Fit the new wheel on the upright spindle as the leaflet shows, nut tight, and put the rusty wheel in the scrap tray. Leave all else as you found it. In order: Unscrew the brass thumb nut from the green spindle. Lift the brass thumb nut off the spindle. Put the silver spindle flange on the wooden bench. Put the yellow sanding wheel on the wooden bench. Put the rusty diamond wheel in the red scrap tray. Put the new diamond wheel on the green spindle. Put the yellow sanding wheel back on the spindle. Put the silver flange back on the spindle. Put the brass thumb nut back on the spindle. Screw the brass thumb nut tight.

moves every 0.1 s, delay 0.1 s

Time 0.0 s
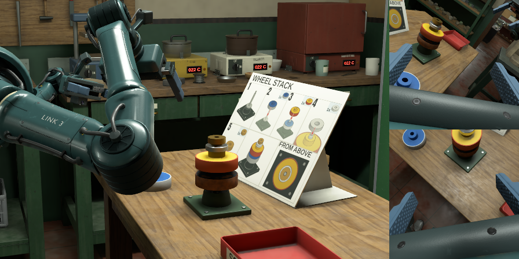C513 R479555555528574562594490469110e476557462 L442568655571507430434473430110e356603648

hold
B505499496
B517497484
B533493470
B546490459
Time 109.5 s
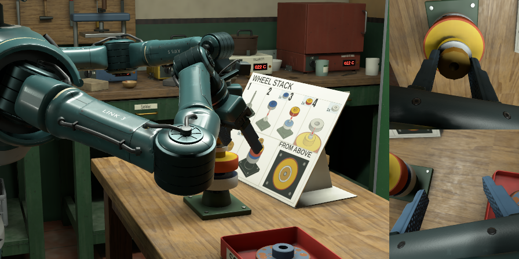C513 R524580559545580540566500425076e496559466 L513587604500600500600500507040e453543648

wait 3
L500500500500523501500
L500500500500545501500
L500500500500555501500
L500500500500555501500
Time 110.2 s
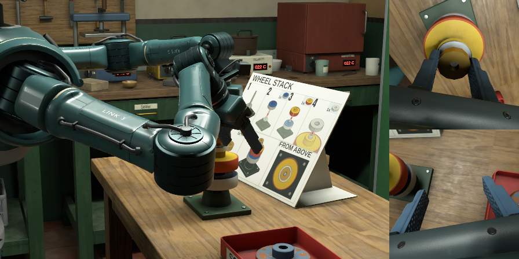C513 R524580559545580540566500425076e496559466 L513587604501600500594499466040e453542648

L500500500501555501500
L500500500501555501500
L500500501501555501500
L500500501501555501500
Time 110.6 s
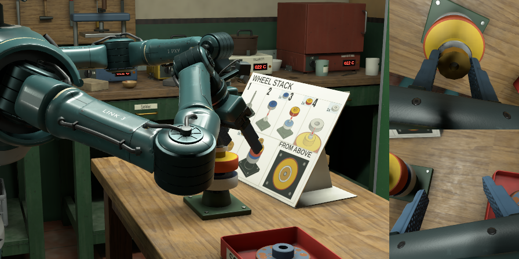C513 R524580559545580540566500425076e496559466 L513587604501600499531499405040e453542648

L500500501502555501500
L500500501502555501500
L500500501502556501500
L500500501502555500500
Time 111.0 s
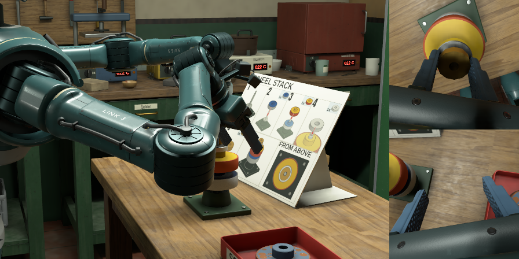C513 R524580559545580540566500425076e496559466 L513587604500600498462499408040e453542648

L500500501502555500500
L500500501502555500500
L500500501502555500500
L500500501501555500500
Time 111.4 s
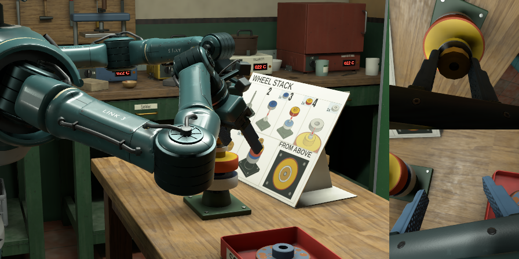C513 R524580559545580540566500425076e496559466 L513587604500600499407499463040e453541648

L500500501501555500500
L500500501501555500500
L500500501501555500500
L500500501501555500500
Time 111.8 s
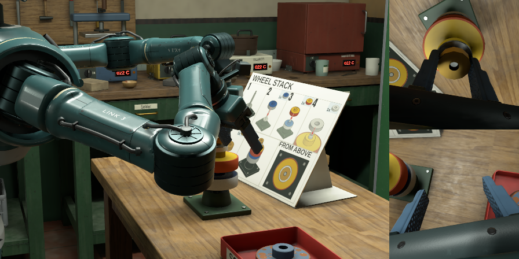C513 R524580559545580540566500425076e496559466 L513587604500600499414500550040e453541648

L500500501501555500500
L500500501501556500500
L500500501501556500500
L500500501501555500500
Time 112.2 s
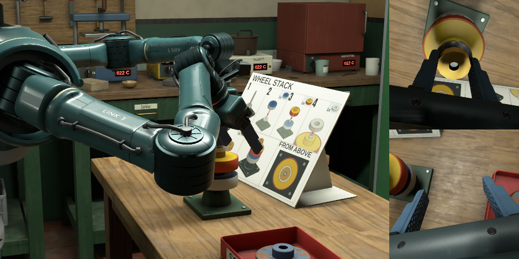C513 R524580559545580540566500425076e496559466 L513587604500600499477501597040e453540648

L500500501501555500500
L500501501501551500500
L500500501501533500500
L500500501501513500500
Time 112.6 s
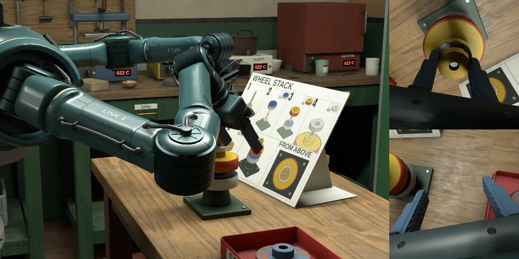C513 R524580559545580540566500425076e496559466 L513587604500600499540501592040e453540648

hold
hold
L500500501501499500510
hold
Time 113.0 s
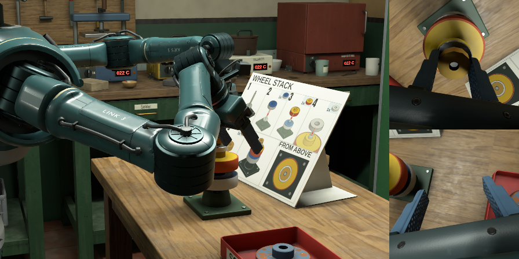C513 R524580559545580540566500425076e496559466 L513587604500600499545501589040e453540648

hold
hold
L500500499500497500500
L500500499500479500500
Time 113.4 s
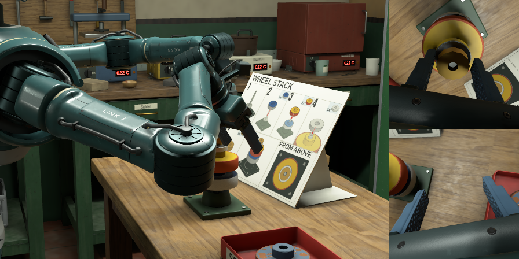C513 R524580559545580540566500425076e496559466 L513587605500600500544500590050e453540648

L500500500500458500500
L500500500500448499500
L500500500500447499500
L500500500500446499500
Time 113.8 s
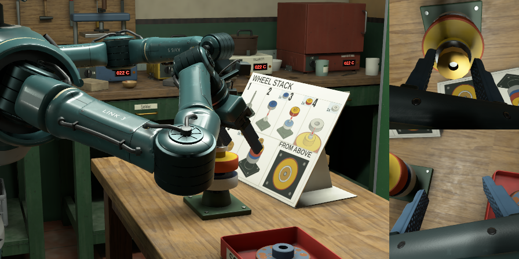C513 R524580559545580540566500425076e496559466 L513587604500600500486500599050e453540648

L500500500500446500500
L500500500499446500500
L500500500499446499500
L500500500500447499500e499504501
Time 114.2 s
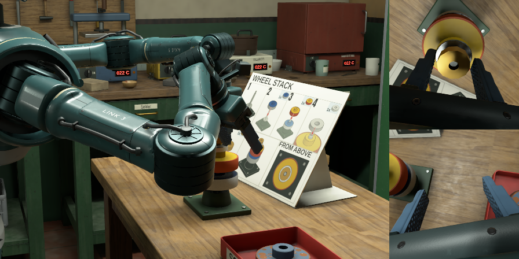C513 R524580559545580540566500425076e496559466 L513587604500600500420500560050e453540648

L500500500500446499500
L500500499500446500500
L500500500500446500500
L500500500500446499500
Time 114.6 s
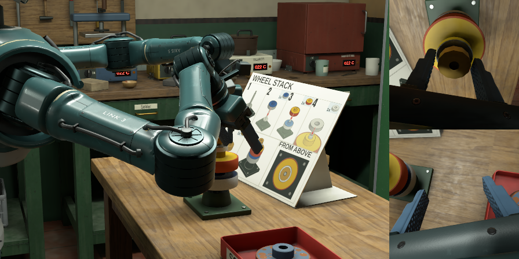C513 R524580559545580540566500425076e496560466 L513587604500600500401500486050e453541648

L500500500500446499500
L500500500500447499500
L500500500499447500500
L500500500499446499500
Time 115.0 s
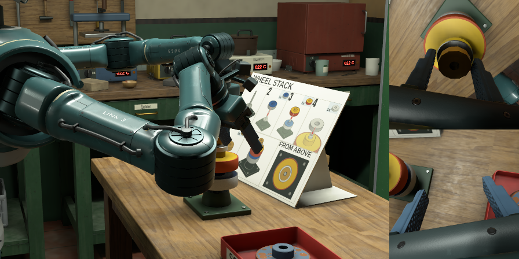C513 R524580559545580540566500425076e496560466 L513587604500600500440500420050e453541648

L500500500500446499500
L500500500500446500500
L500500500500446500500
L500500500500446500500
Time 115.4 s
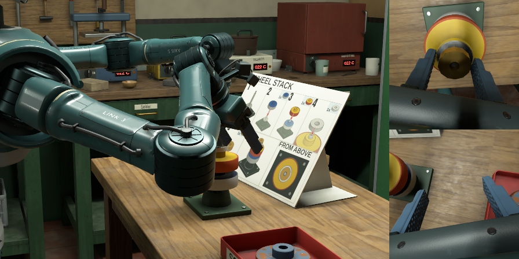C513 R524580559545580540566500425076e496560466 L513587604500600500524500403050e453542648

L500500500500447499500
L500500500500447499500
L500500500500450499500
L500500500500468500500
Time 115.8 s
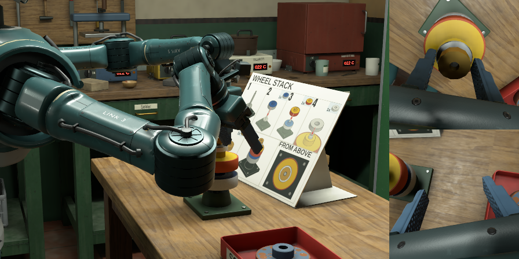C513 R524580559545580540566500425076e496560466 L513587604500600500580500439050e453542648

hold
L500500500500498500500
L500500500500500500460
L500500500500500500460
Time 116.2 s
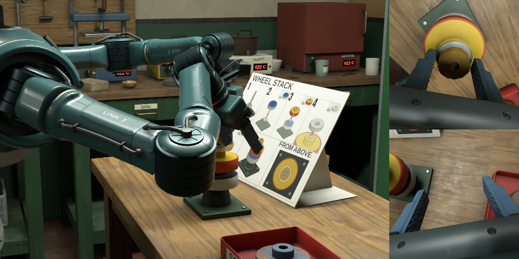C513 R524580559545580540566500425076e496560466 L513587604500600500590500456050e453542648

L500500500500500500460
L500500500500500500460
hold
hold
L500500500500522500500
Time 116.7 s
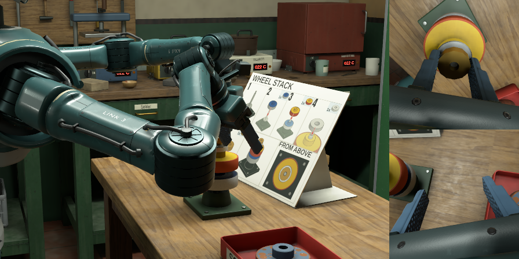C513 R524580559545580540566500425076e496560466 L513587604500600500590500456040e453542648

L500501500500544501500
L500501500500553501500
L500501500500554501500
L500501501501554501500
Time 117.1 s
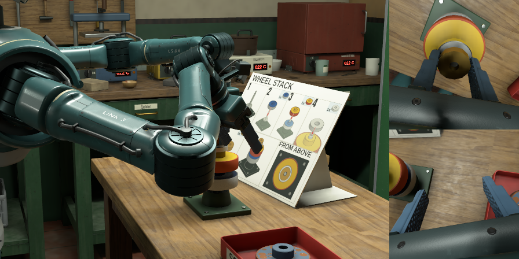C513 R524580559545580540566500425076e496560466 L513587604501600500549500413040e453542648

L499501501501554501500
L499501501501554501500
L499501501501553501500
L500501501502554501500
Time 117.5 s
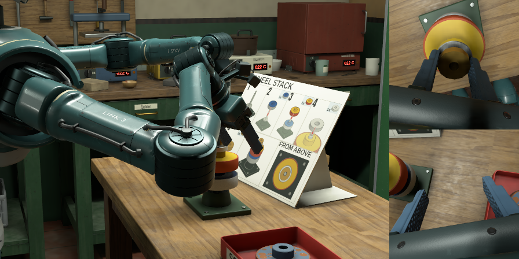C513 R524580559545580540566500425076e496560466 L513587604501600499464499407040e453541648

L500501501502554501500
L500501501502554501500
L500501501502554501500
L500501501502554500500
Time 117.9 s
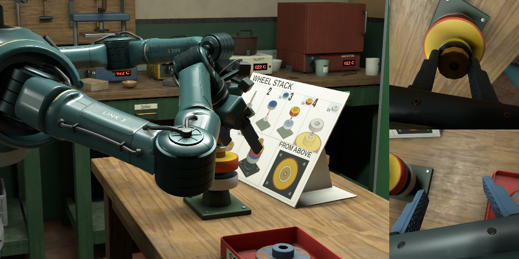C513 R524580559545580540566500425076e496560466 L513587604500600499408500460040e453541648

L500501501501553500500
L500501501501554500500
L500501501501554500500
L500501501501554500500
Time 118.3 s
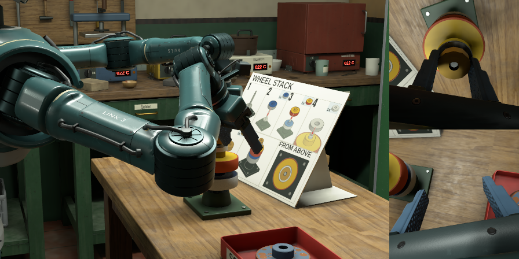C513 R524580559545580540566500425076e496560466 L513587604500600499404500527040e453541648

L500501501501553500500
L500501501501554500500
L500501501501554500500
L500501501501554500500
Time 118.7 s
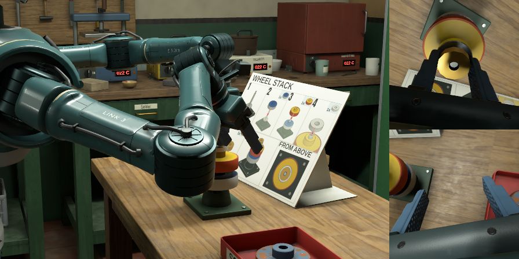C513 R524580559545580540566500425076e496560466 L513587604500600499460501591040e453541648

L501501501501554500500
L501501501501554500500
L501501501501550500500
L500501501502532500500
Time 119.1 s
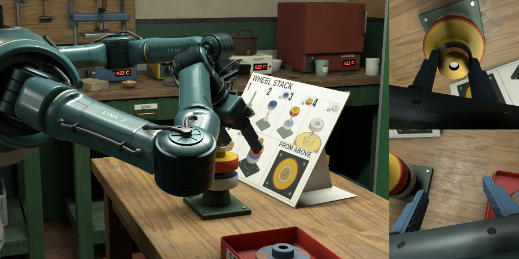C513 R524580559545580540566500425076e496560466 L513587604500600499535501594040e453541648

hold
hold
hold
L501501501501500500510
hold
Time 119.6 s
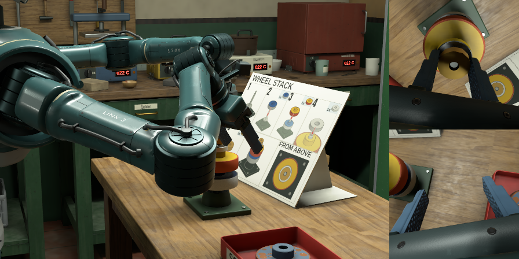C513 R524580559545580540566500425076e496560466 L513587604500600499544501590040e453541648

hold
hold
L500499499501488500500
L500499499501467499500
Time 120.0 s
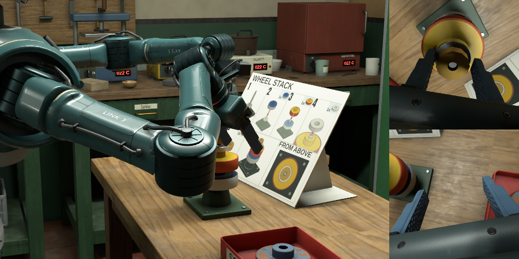C513 R524580559545580540566500425076e496560466 L513588605500600499544501590050e453541648

L500500500500452499500
L500500501499448499500
L500500500499447500500
L500500500500446500500
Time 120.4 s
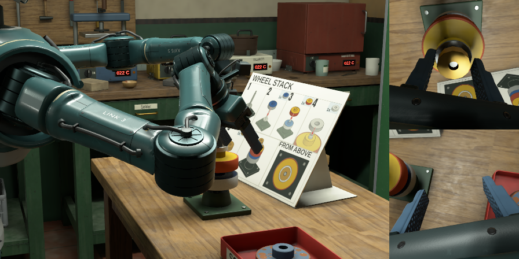C513 R524580559545580540566500425076e496560466 L513588604500600500486500599050e453540648

L500500500500446500500
L500500500500446499500
L500500500500446499500
L500500500500446499500
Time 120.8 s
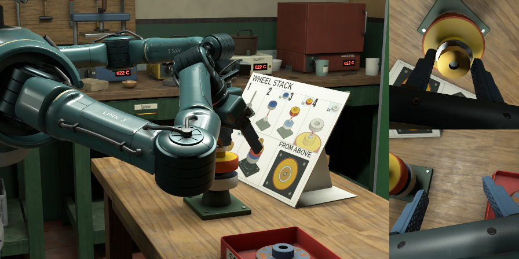C513 R524580559545580540566500425076e496560466 L513588604500600500415500552050e453540648

L500500500500446499500
L500500500500447499500e501505500
L500500500499446500500
L499500499499446500500
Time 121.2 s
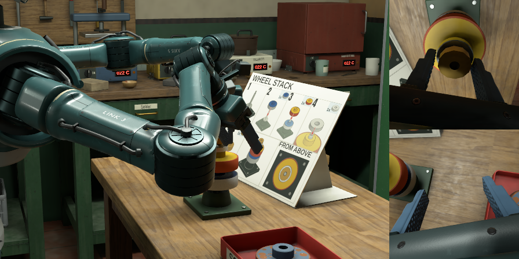C513 R524580559545580540566500425076e496559466 L513587604500600500403500476050e453542648

L500501500500447499500
L500500500500447499500
L500500500500447499500
L500499500500446500500
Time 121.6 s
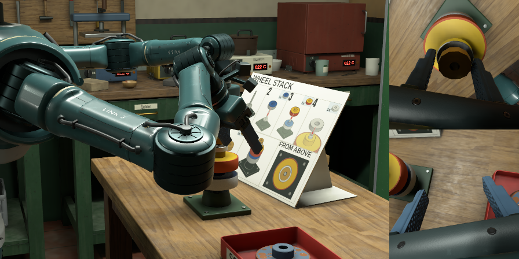C513 R524580559545580540566500425076e496559466 L513588604500600500448500415050e453542648

L500500500500446500500
L500500500500446499500
L500500500500447499500
L500500500500446499500
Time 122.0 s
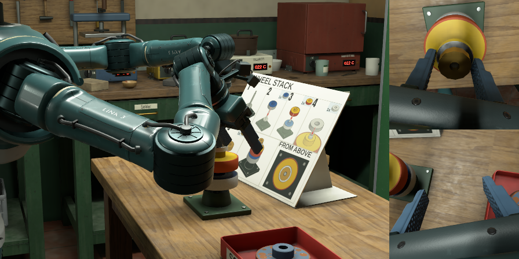C513 R524580559545580540566500425076e496559466 L513588604500600500514500401050e453543648

L500500500500446500500
L500500500499447500500
L500500500500458499500
L500500500500478499500
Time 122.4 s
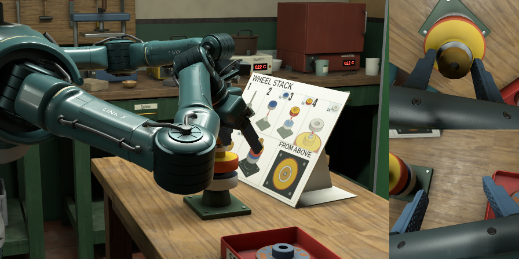C513 R524580559545580540566500425076e496559466 L513588604500600500584500446050e453543648

L500500500500494500500
hold
L500500500500501500460
L500500500500500500460
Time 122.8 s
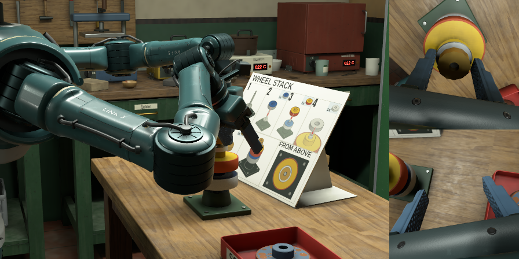C513 R524580559545580540566500425076e496559466 L513588604500600500590500456050e453543648

L500500500500500500460
L500500500500500500490
L500500500500500500490
L500500500500500500490
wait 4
L500500500500523500500
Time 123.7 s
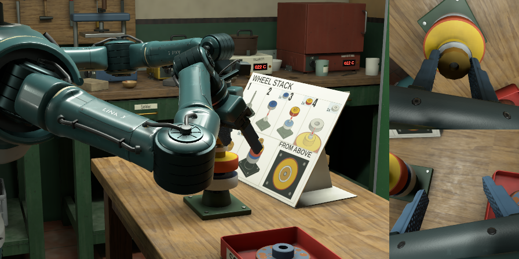C513 R524580559545580540566500425076e496559466 L513588604500600500590500456040e453543648

L500500500500545501500
L500500500500555501500
L500500500501555501500
L499500500501555501500
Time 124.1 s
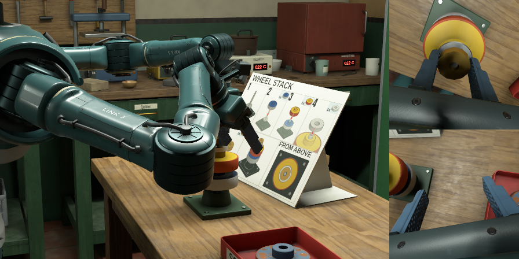C513 R524580559545580540566500425076e496559466 L513588604501600499538499408040e453543648

L499500501501555501500
L499500501501556501500
L499500501502555501500
L499500501502555501500
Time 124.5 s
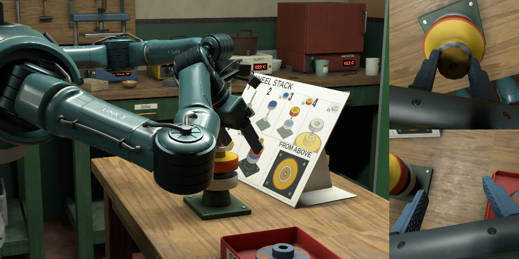C513 R524580559545580540566500425076e496559466 L513588604501600499460499409040e453542648

L499500501502555501500
L499500501502556501500
L500500501502555500500
L500500501502555500500
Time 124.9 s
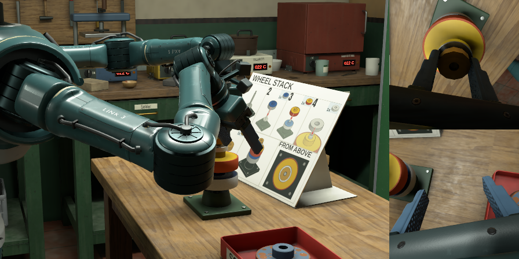C513 R524580559545580540566500425076e496559466 L513588604500600499406500466040e453541648

L500500502501555500500
L500500502501556500500
L500501502501555500500
L500501501501555500500
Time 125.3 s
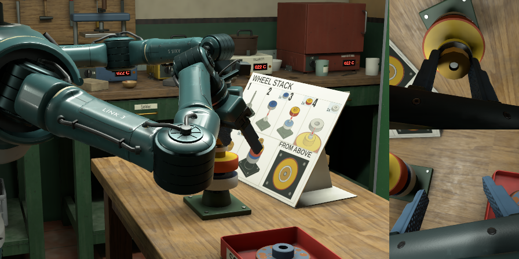C513 R524580559545580540566500425076e496559466 L513588604500600499411500545040e453541648

L500501501501555500500
L500501501501555500500
L501501501501556500500
L501501501501556500500
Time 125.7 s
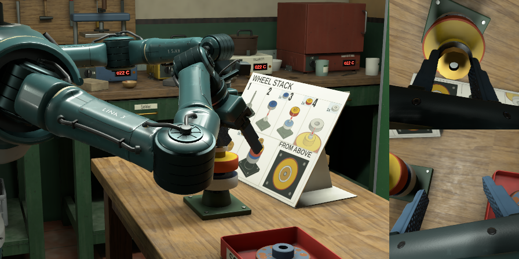C513 R524580559545580540566500425076e496559466 L513588604500600499470501595040e453541648

L501501501501552500500
L501501501501533500500
L500500501501515500500
hold
